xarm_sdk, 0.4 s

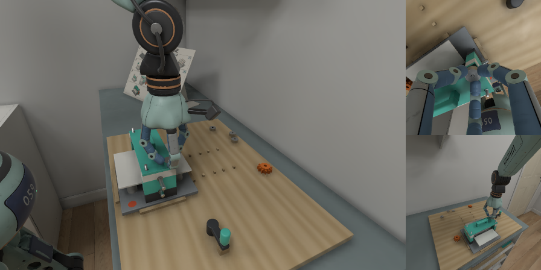R 401 -140 969, 0 0 -100, -88 -47 0, 17, tips 0 -18 145, 15 6 144, -11 10 144. Base. Camera 308 -504 1237, 37 79 -49, 91 -41 3
arm.set_servo_cartesian([400.9, -140.1, 969.1, -179.9, 0.1, -62.0])
arm.set_gripper_position(104)
arm.move_thumb(0.0, -18.2, 145.0)
arm.move_index(15.5, 6.4, 144.4)
arm.move_middle(-11.1, 10.5, 144.4)
base.move(0.0, 0.0, 0.0)

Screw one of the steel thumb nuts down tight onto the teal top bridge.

arm.set_servo_cartesian([401.5, -139.8, 971.5, -179.9, 0.2, -62.1])
arm.set_gripper_position(139)
arm.move_thumb(0.0, -21.7, 145.4)
arm.move_index(17.1, 7.4, 144.6)
arm.move_middle(-14.2, 11.6, 144.5)
base.move(0.1, 0.0, 0.0)
